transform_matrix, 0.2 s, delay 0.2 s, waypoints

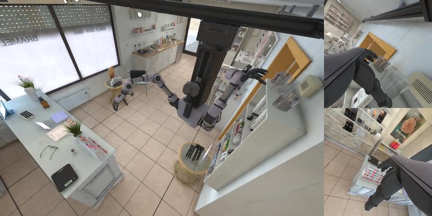R 592 -425 598, 0 0 -100, 100 0 0, 96, tips 15 -12 123, 26 105 124, 5 106 125, -16 106 122, -40 102 103. L -77 371 1055, -32 93 -18, 94 30 -14, 96, tips 15 20 119, 27 -112 121, 5 -113 122, -17 -112 119, -41 -107 99. Base. Camera 922 416 1401, -53 -50 -68, -73 68 7
right matrix: 0.000 1.000 0.000 0.592 1.000 0.000 0.000 -0.425 0.000 0.000 -1.000 0.598; gripper: 0.096; thumb: 0.015 -0.012 0.123; index: 0.026 0.105 0.124; middle: 0.005 0.106 0.125; ring: -0.016 0.106 0.122; little: -0.040 0.102 0.103
left matrix: 0.075 0.943 -0.325 -0.077 0.211 0.303 0.929 0.371 0.975 -0.138 -0.177 1.055; gripper: 0.096; thumb: 0.015 0.020 0.119; index: 0.027 -0.112 0.121; middle: 0.005 -0.113 0.122; ring: -0.017 -0.112 0.119; little: -0.041 -0.107 0.099
base: 0.000 0.000 0.000

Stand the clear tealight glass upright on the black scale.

right matrix: -0.001 1.000 0.000 0.592 1.000 0.001 0.000 -0.425 0.000 0.000 -1.000 0.597
left matrix: 0.079 0.942 -0.326 -0.094 0.215 0.303 0.928 0.441 0.973 -0.143 -0.179 1.055; thumb: 0.015 0.016 0.120; index: 0.027 -0.109 0.122; middle: 0.005 -0.111 0.122; ring: -0.016 -0.111 0.120; little: -0.041 -0.106 0.100
